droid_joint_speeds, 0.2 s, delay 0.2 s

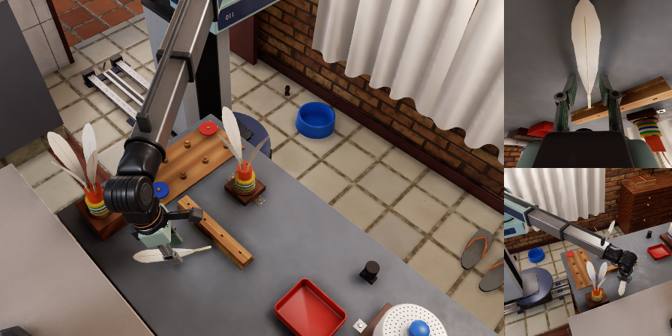R joints 53 86 218 218 14 -90 75, 624 -670 20, 16 19 -97, -79 62 0, 37. Torso joints 693. Base. Camera 1089 -887 915, -45 44 -78, 70 72 1

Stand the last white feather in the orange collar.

[0.01, 0.00, 0.001, 0.001, 0.00, 0.00, -0.01, 0.72, 0.000, 0.000, 0.000, 0.00]
